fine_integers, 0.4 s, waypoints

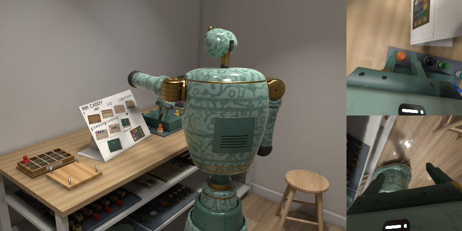R 351 -216 691, 0 0 -100, 0 -100 0, 110. L 436 269 940, -33 35 -88, 72 69 1, 36. Base. Camera -1351 418 1573, 94 -12 -32, -12 -99 2
35070,-21566,69088,31406,-4,-56,11000,43623,26882,94040,-10404,-24594,-2773,3598,0,0,0

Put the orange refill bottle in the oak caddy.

35055,-21553,69103,31406,-4,-53,11000,43562,26758,89772,-10422,-24610,-2694,3652,2,-5,0
